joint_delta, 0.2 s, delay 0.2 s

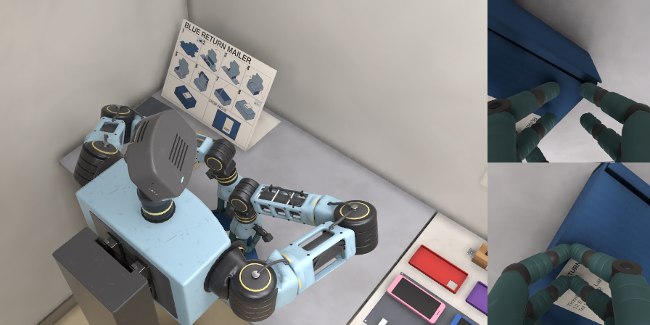R joints 87 18 -112 118 76 -72 -75, 301 -14 92, 0 -1 -100, -100 5 0, 0, tips 19 -4 130, 19 8 131, -19 7 130, -19 -5 130. L joints 54 45 -78 121 63 -75 -108, 366 72 95, 4 -26 -97, 100 -1 5, 18, tips 18 18 130, 19 -16 129, -19 -20 130, -19 20 130. Torso joints 803. Base. Camera -309 -546 1410, 48 43 -77, 66 -75 0

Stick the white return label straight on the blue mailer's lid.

R497500514411532508407501t500515493i500477488m500481489r500520489 L496502499494497509495507t501503501i500496502m500501500r500500500
